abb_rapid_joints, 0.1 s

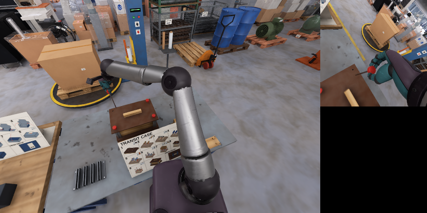R joints -17 49 44 61 -40 44 13, 579 460 1203, 0 1 -100, 69 72 1, 19, tips 15 26 124, 24 60 125, 6 60 125, -11 42 56, -22 42 51. Torso joints 820. Base. Camera 19 152 1701, 63 -4 -77, -6 -100 0
MoveAbsJ [-17.4,48.9,44.1,61.1,-40.2,44.2,13.5], vmax, fine, tool0;
g_MoveTo 19.1;
Set_thumb [15.3,26.4,124.3];
Set_index [23.7,60.5,125.0];
Set_middle [5.7,60.4,125.3];
Set_ring [-10.6,42.4,55.9];
Set_little [-22.1,41.7,50.9];
Set_torso [820.4];
Set_base [0.0,0.0,0.0];

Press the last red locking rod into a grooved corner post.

MoveAbsJ [-23.3,54.0,41.8,55.4,-42.0,43.5,14.4], vmax, fine, tool0;
g_MoveTo 4.3;
Set_thumb [16.3,45.0,119.3];
Set_index [22.8,53.1,122.8];
Set_middle [5.4,50.5,121.1];
Set_ring [-10.3,42.2,56.0];
Set_little [-21.4,40.9,51.2];
